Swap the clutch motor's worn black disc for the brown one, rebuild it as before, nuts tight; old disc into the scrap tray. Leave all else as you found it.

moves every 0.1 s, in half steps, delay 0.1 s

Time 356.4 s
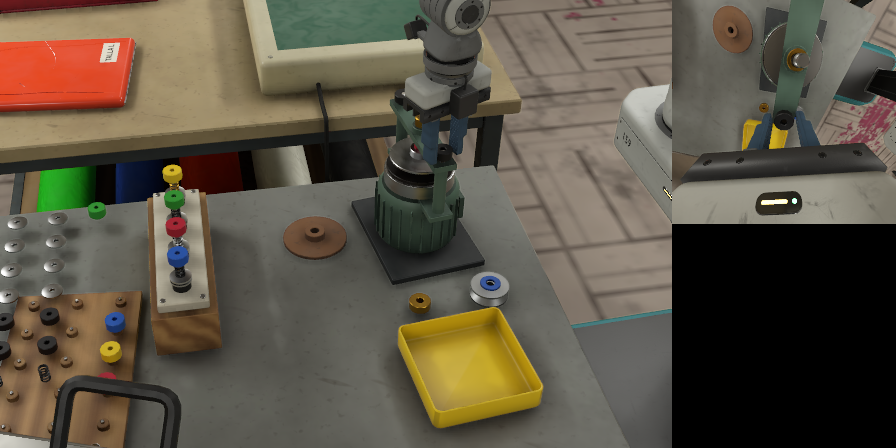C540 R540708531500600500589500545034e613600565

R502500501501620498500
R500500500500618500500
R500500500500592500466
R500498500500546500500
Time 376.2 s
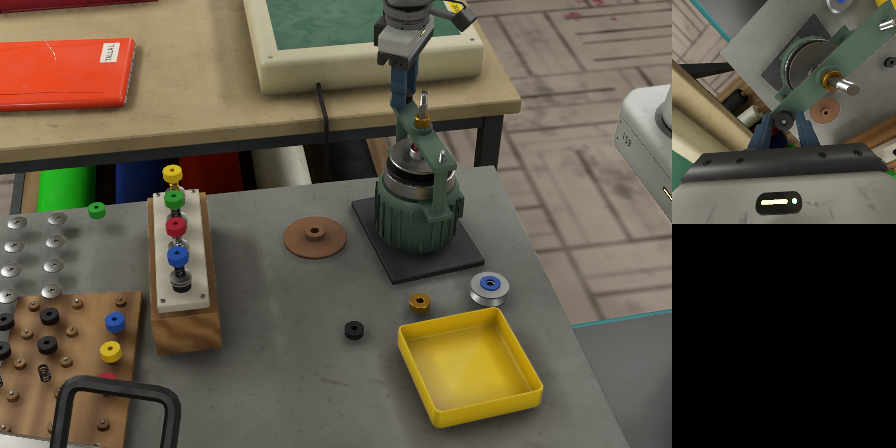C540 R529708569500600500460500408034e608600578

R500500500500548500500
R500498500500592500500
R500498500500614500500
R500500500500618500500
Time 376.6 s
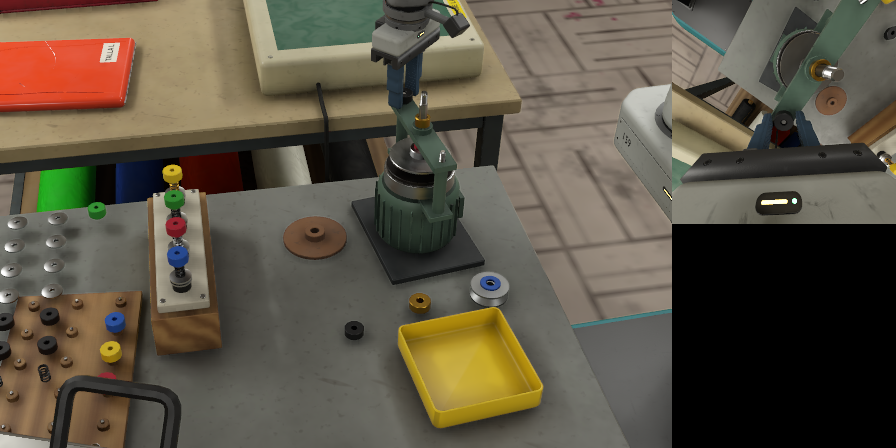C540 R529708569500600500432500427034e608600578

R500500500500620500500
R502500501500620500500
R502500501500618500500
R500500500500618500500
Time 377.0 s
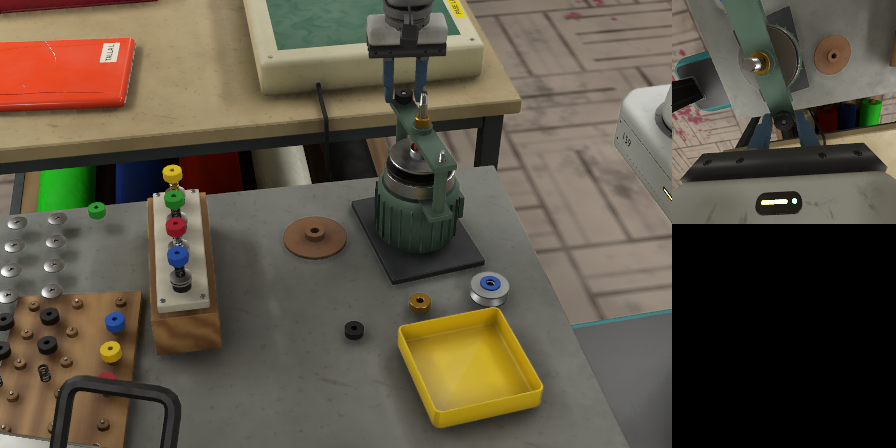C540 R529708569500600500400500505034e608600578

R500500500501620498500
R500500500499620497500
R500498500500618500500
R500498500500618500500
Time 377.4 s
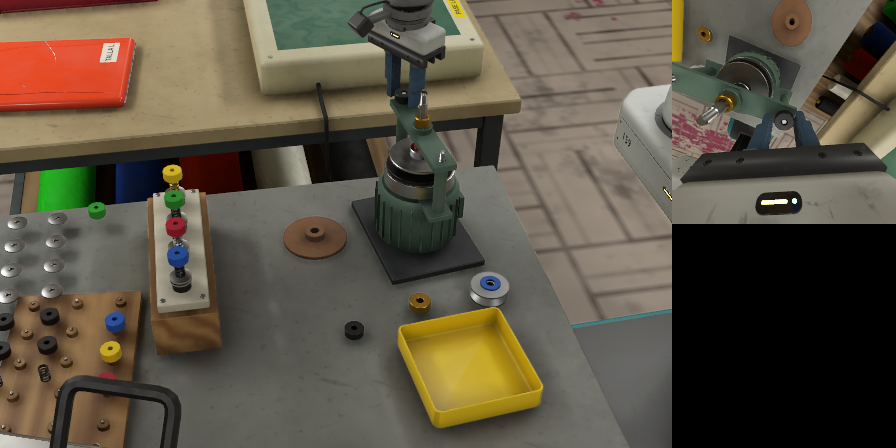C540 R529708569500600500440500580034e608600578

R500500500500618500500
R500500500500620500500
R500500500500620500500
R500500500500618500500
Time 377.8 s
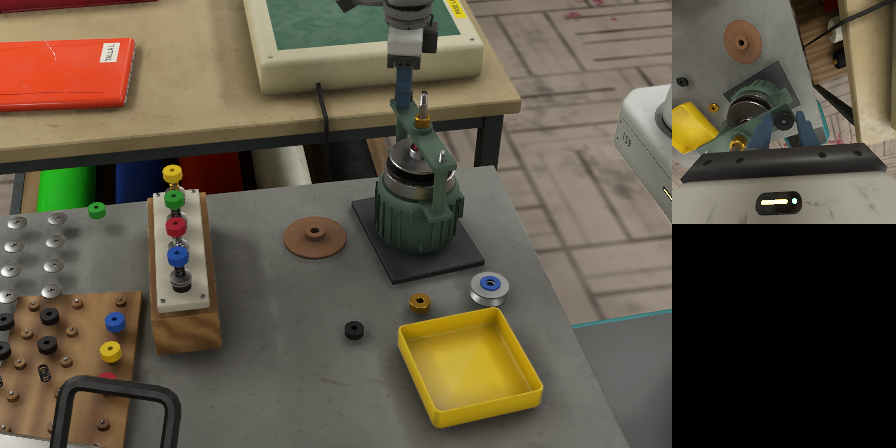C540 R529708569500600500522500598034e608600578

R500500500500618500500
R500500500500618500500
R502498501500620500500
R502498501498620499500
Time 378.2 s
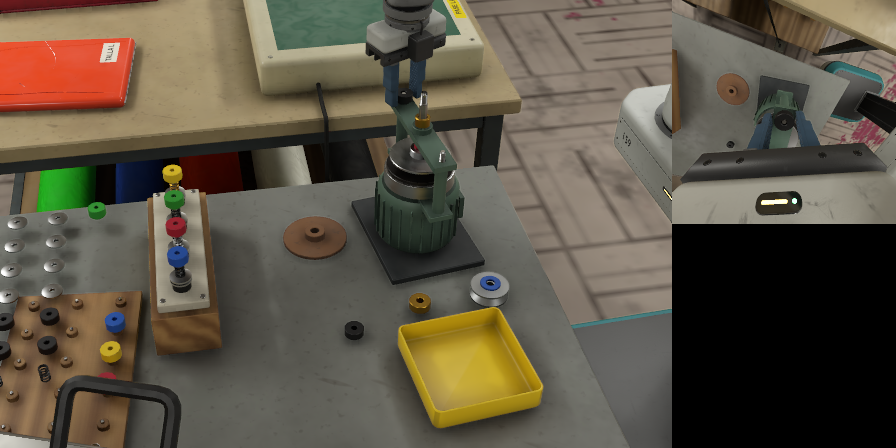C540 R529708569500600500589500546034e608600578

R500500500498618499500
R500500500500618500500
R500500500501618498500
R500500500501612498466
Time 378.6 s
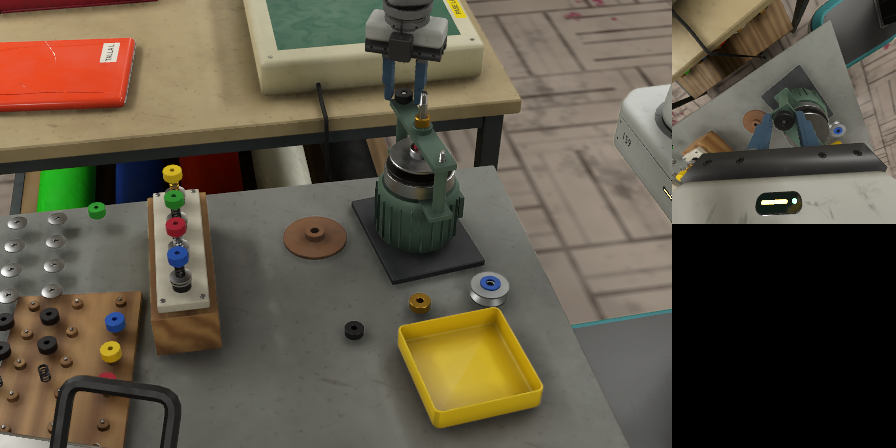C540 R529708569500600500592500461034e608600578

R500500500500572500500
hold
hold
R500498500500500500500
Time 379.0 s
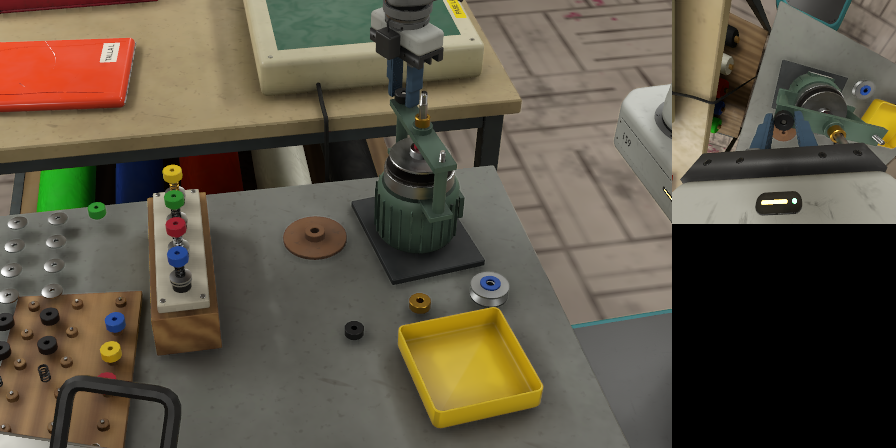C540 R529708569500600500560500420027e608600578

hold
R500498500500492500500
R500498500500452500500
R500498500500408500500
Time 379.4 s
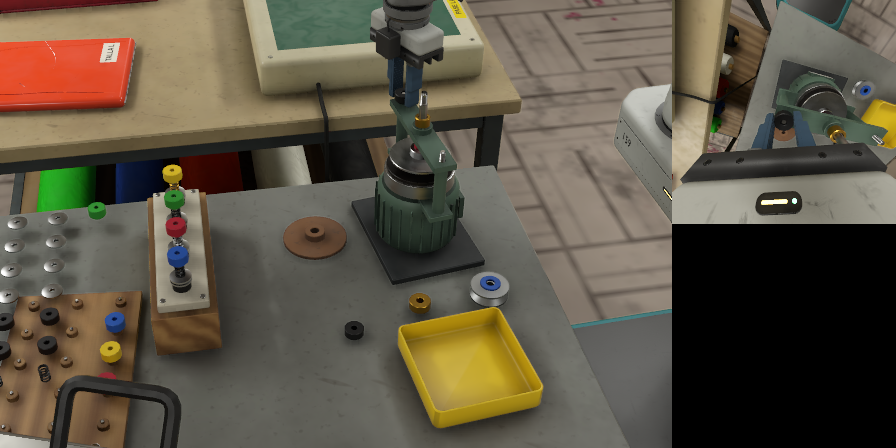C540 R529708569500600500561500421027e608600578

R500498500500386500500
R500498500500382500500
R500498500499380502500
R500498500499380502500
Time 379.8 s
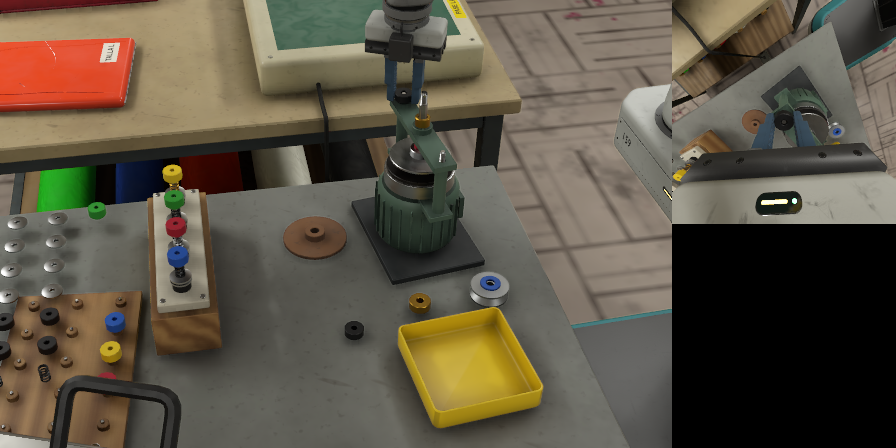C540 R529708569500600500599500484027e608600578

R500498500499380502500
R500498500499382502500
R500498500499382502500
R500498500499380502500
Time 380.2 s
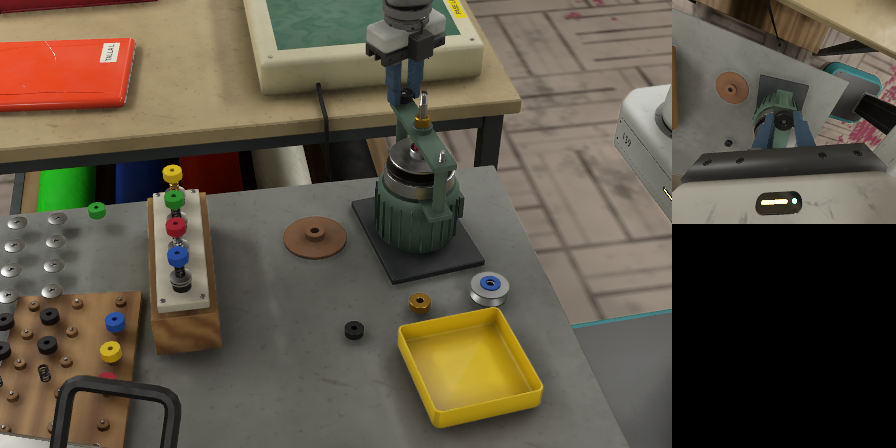C540 R529708569501600500575499566027e608600578

R500498500499380502500
R500498500499382502500
R500498500497382501500
R500498500497380501500
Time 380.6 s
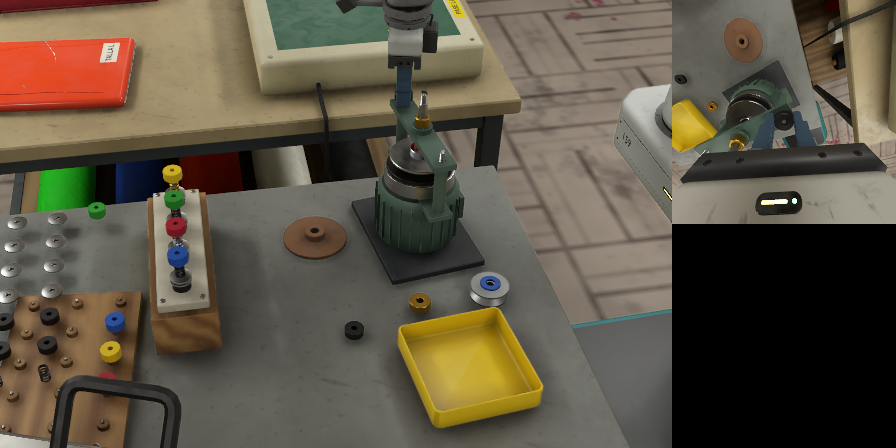C540 R529708569500600501498499600027e608600578

R500498500497380501500
R500498500498382499500
R500498500500382500500
R500498500500380500500
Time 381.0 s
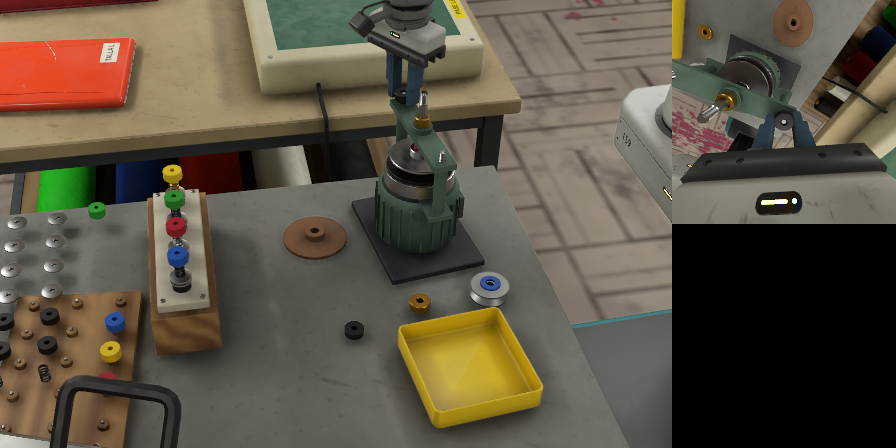C540 R529708569500600500422500563027e608600578

R500498500500380500500
R500498500498382499500
R500498500498382499500
R500498500500380500500
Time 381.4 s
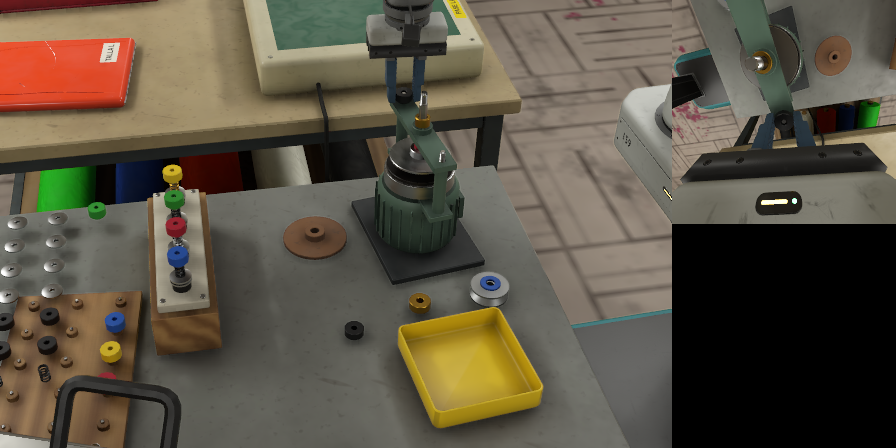C540 R529708569500600500402500481027e608600578

R500498500499380502500
R500498500499388502510
R500498500500430500508
R500500500500474500500
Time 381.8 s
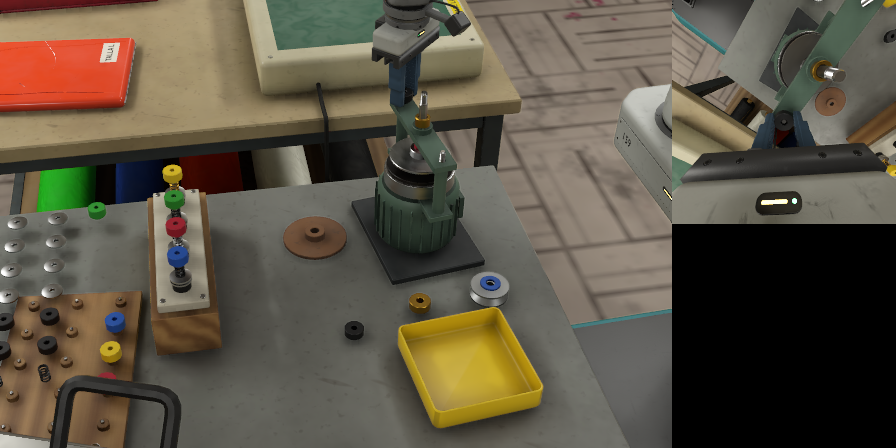C540 R529708569500600500450500413027e608600578

hold
R500500500500508500500
R500498500500548500500
R500500500500592500500
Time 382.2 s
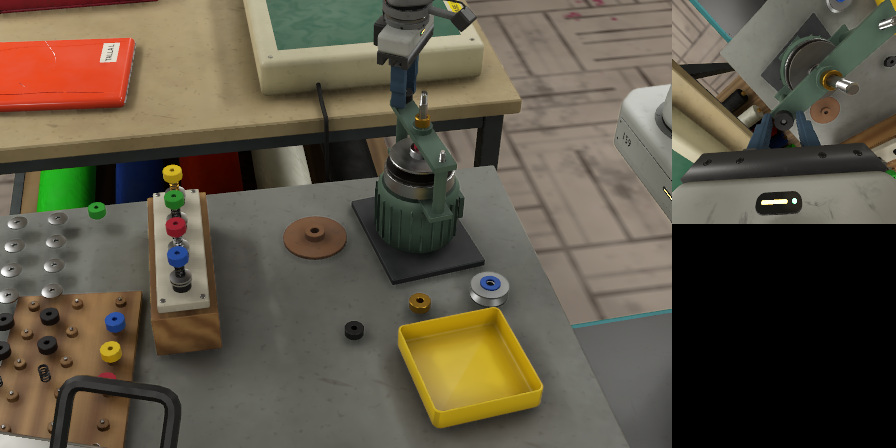C540 R529708569500600500459500409035e608600578

R502500501500614500500
R502500501500618500500
R500500500500620500500
R500500500500620500500
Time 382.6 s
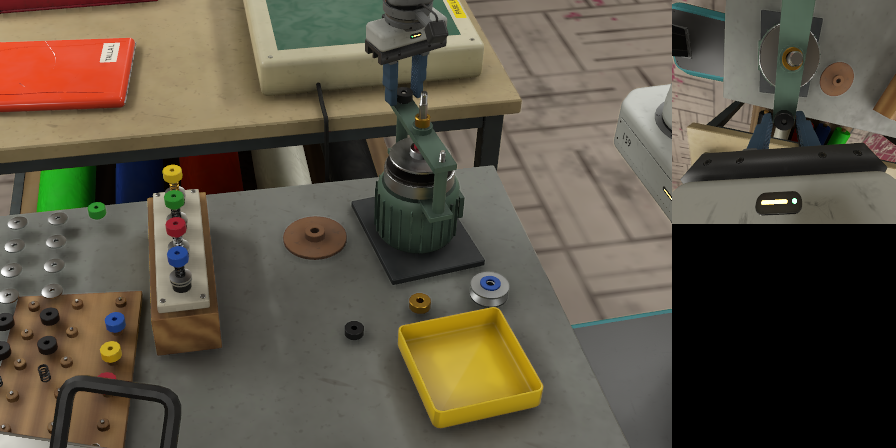C540 R529708569500600500408500462035e608600578

R500500500500620500500
R500498500500618500500
R500498500500618500500
R500500500500618500500
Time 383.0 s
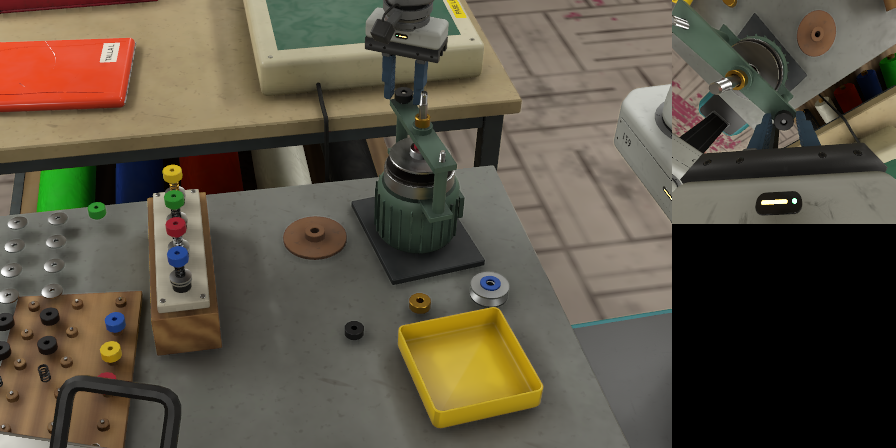C540 R529708569500600500411500547035e608600578

R500500500499620497500
R502500501499620497500
R500500500500618500500
R500500500500618500500
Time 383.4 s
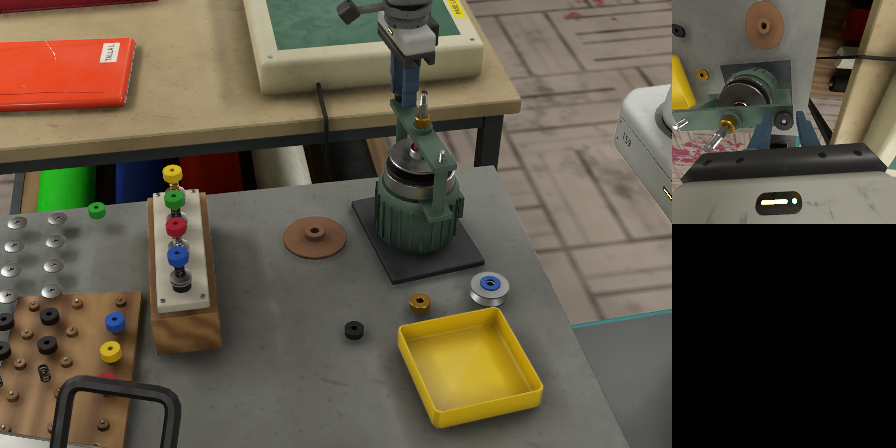C540 R529708569501600500479500598035e608600578

R500498500500620500500
R500500500500620500500
R500500500500618500500
R500500500501618498500
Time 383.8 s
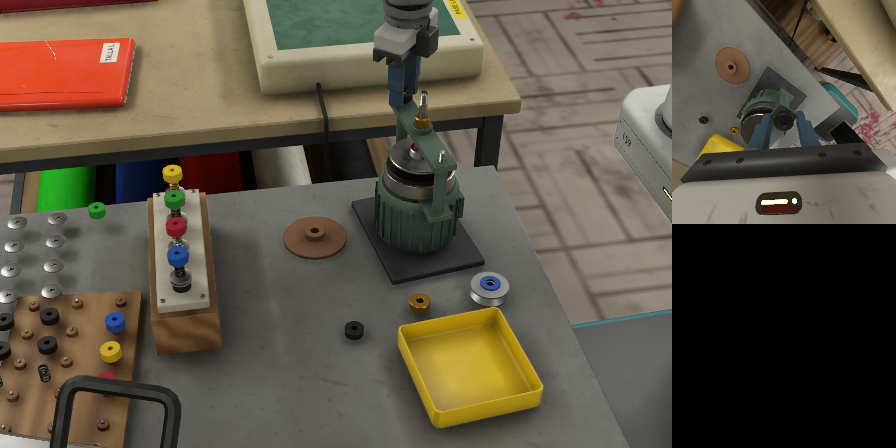C540 R529708569500600500561500579035e608600578

R500498500501618498500
R500500500500620500500
R502500501500620500500
R502500501500618500500
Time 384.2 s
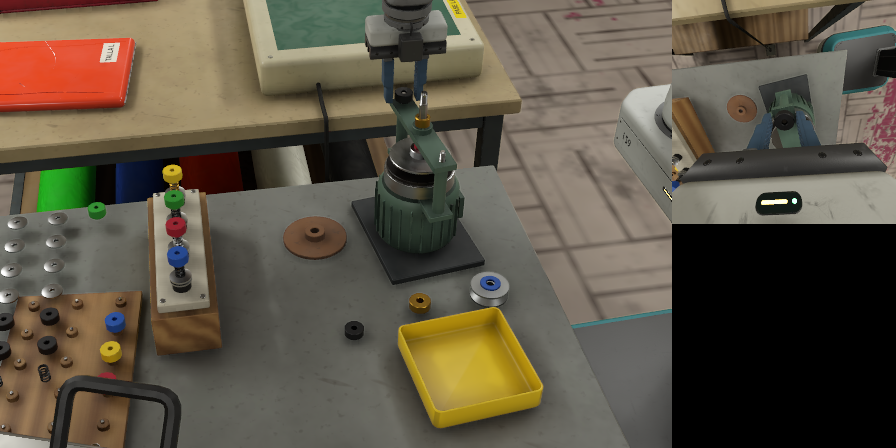C540 R529708569500600500600500504035e608600578

R500498500500618500500
R501498498500612500500
R500500500500570500500
R500500500500526500500
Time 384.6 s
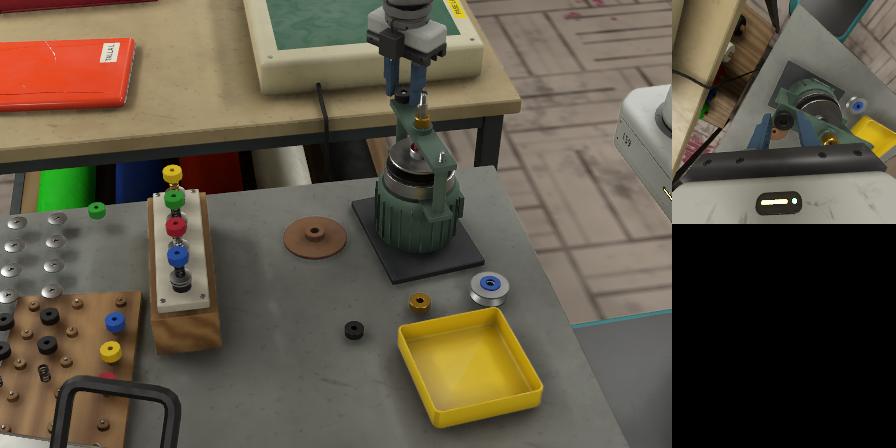C540 R529708569500600500569500427035e608600578

hold
hold
R500500500500500500466
hold
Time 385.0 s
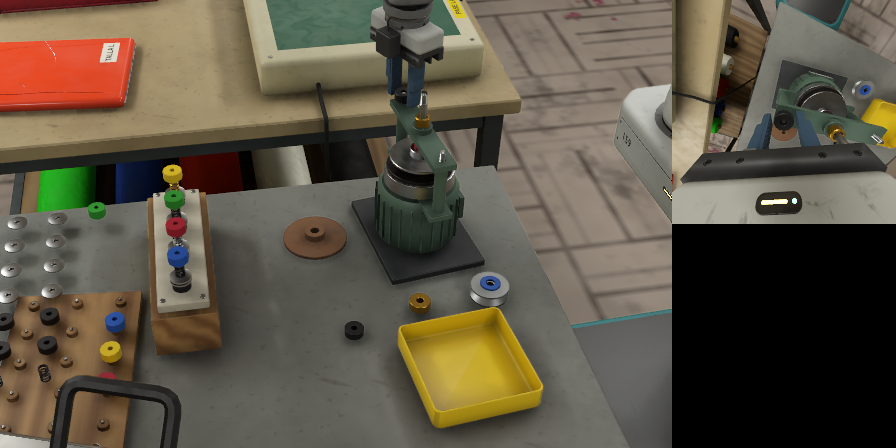C540 R529708569500600500560500420035e608600578

hold
hold
R500500500500492500500
R500500500500450500500
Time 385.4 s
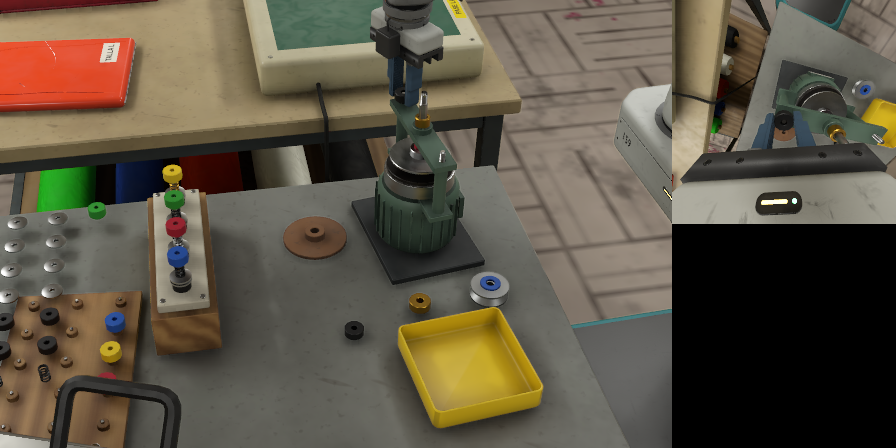C540 R529708569500600500560500420027e608600578

R500498500500406500500
R500498500499386502500
R500498500499382502500
R500498500499382502500
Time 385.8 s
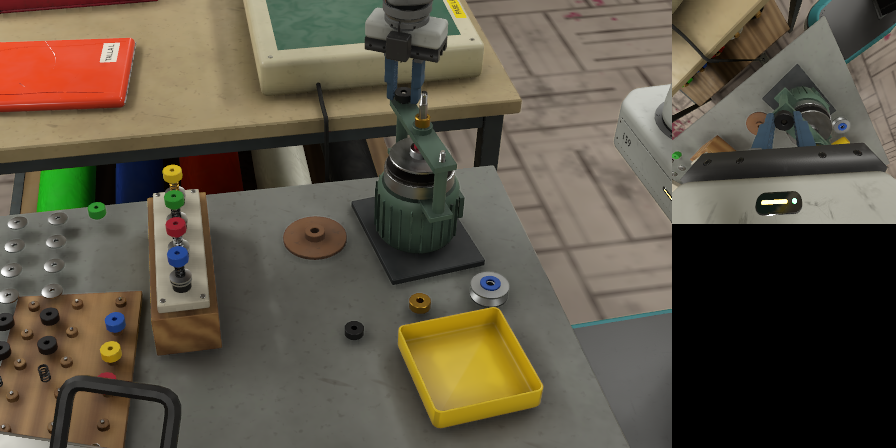C540 R529708569500600500597500474027e608600578

R500498500499382502500
R500498500499380502500
R500498500499380502500
R500498500499382502500
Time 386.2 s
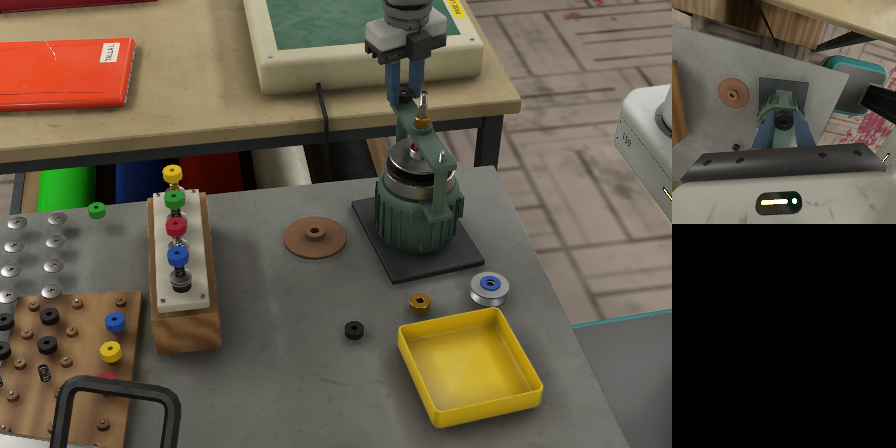C540 R529708569501600500582499557027e608600578

R500498500499382502500
R500498500499380502500
R500498500497380501500
R500498500497382501500
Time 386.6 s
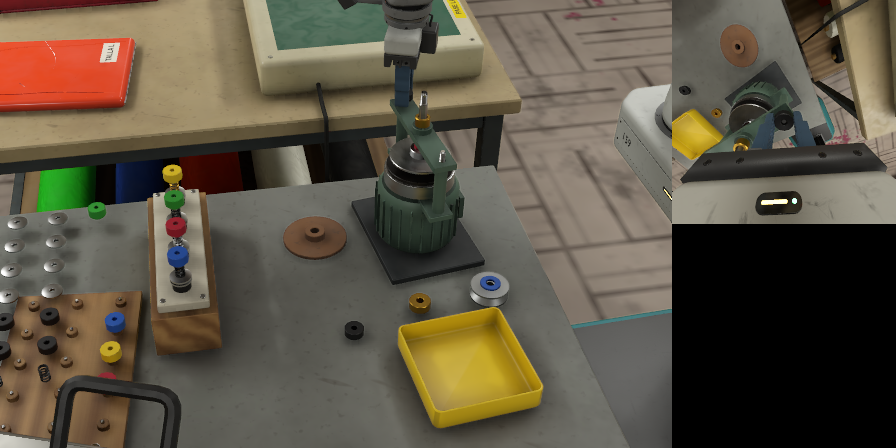C540 R529708569500600501509499600027e608600578

R500498500497382501500
R500498500497380501500
R500498500497380501500
R500498500499382502500
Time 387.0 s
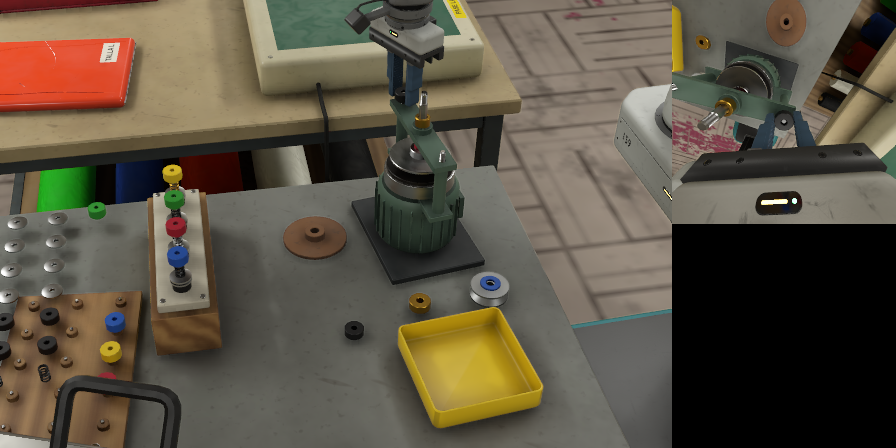C540 R529708569500600500429500571027e608600578

R500498500500382500500
R500498500500380500500
R500498500500380500500
R500498500500380500500
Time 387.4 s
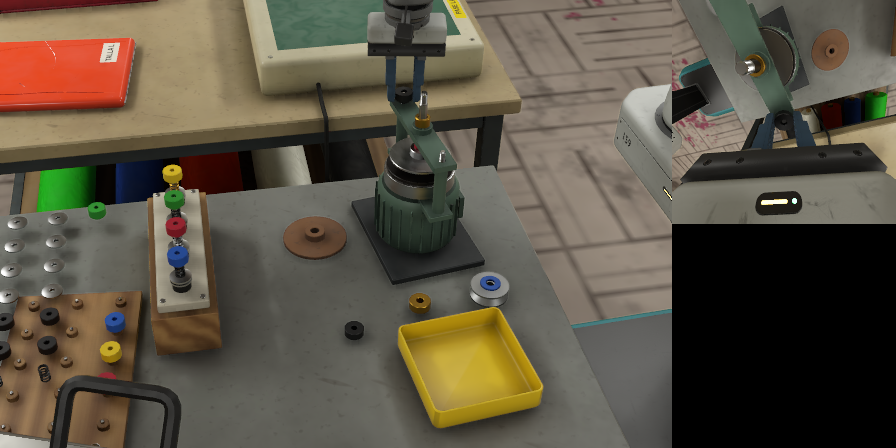C540 R529708569500600500400500491027e608600578

R500498500500382500500
R500498500500382500500
R500500500498388499510
R500500500498428499508
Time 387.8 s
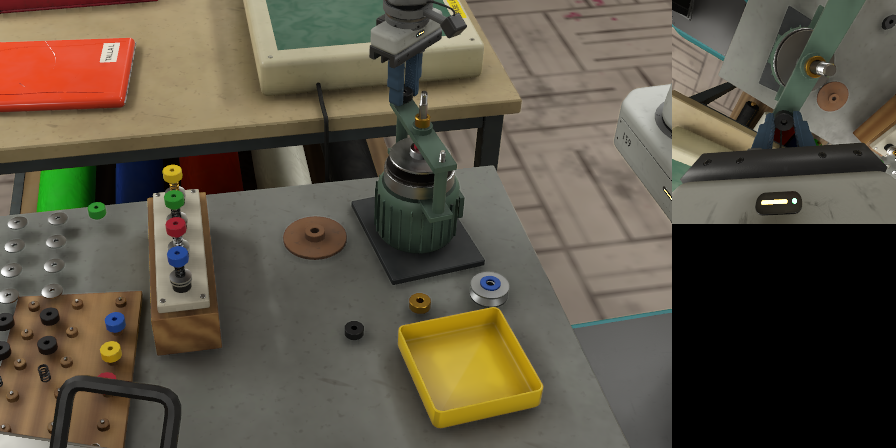C540 R529708569500600500442500419027e608600578

hold
R502500501500496500500
R502500501500508500500
R500498500500548500500
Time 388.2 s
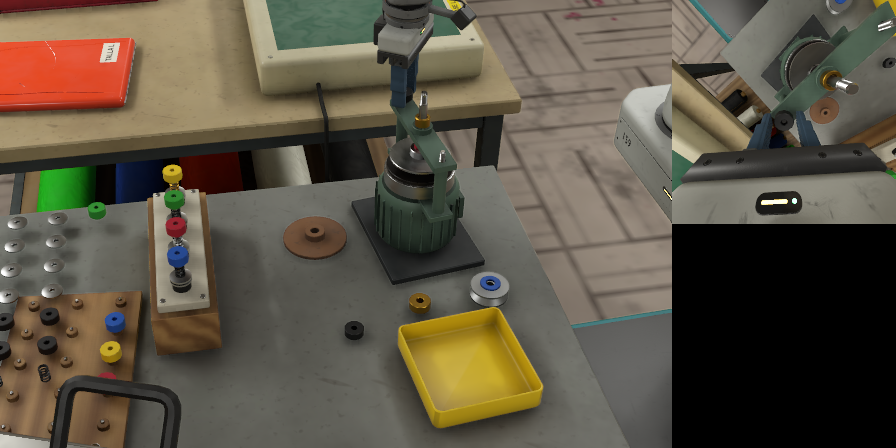C540 R529708569500600500460500408035e608600578

R500498500500592500500
R500500500500614500500
R500500500500620500500
R500500500501620498500
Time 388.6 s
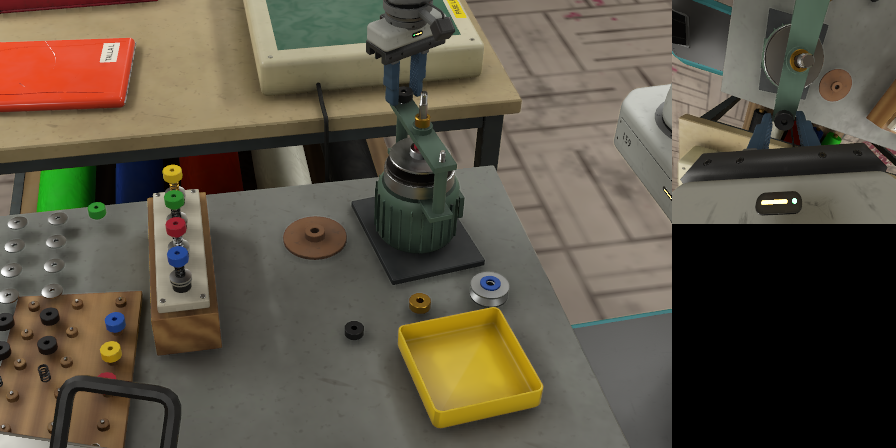C540 R529708569500600499412500452035e608600578

R500500500501618498500
R500500500500618500500
R500500500500620500500
R502498501501620498500
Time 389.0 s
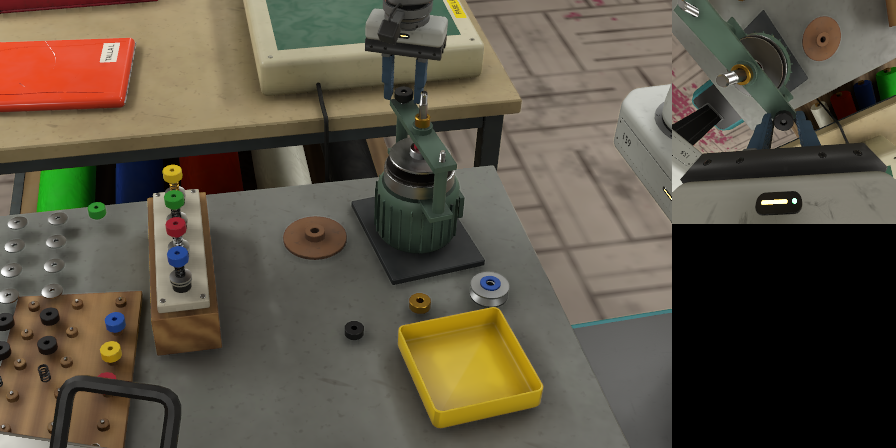C540 R529708569500600500407500536035e608600578

R500500500501618498500
R500500500500618500500
R500500500500620500500
R500498500500620500500
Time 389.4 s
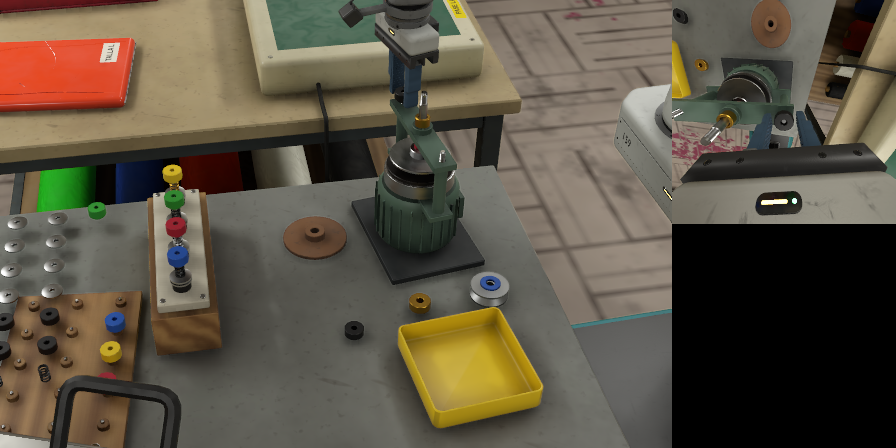C540 R529708569500600500468500595035e608600578

R500500500500618500500
R500500500500618500500
R500500500498620499500
R500498500498620499500
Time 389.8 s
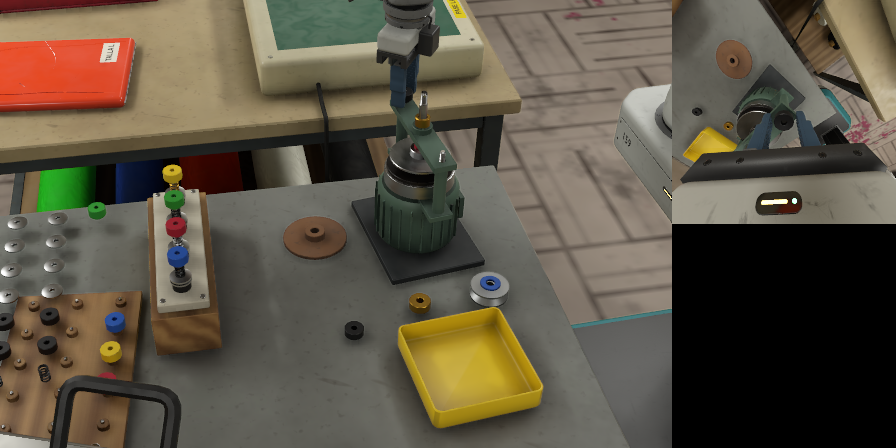C540 R529708569500600500552500585035e608600578

R500498500501618498500
R502500501501618498500
R500500500500618500500
R500500500500620500500
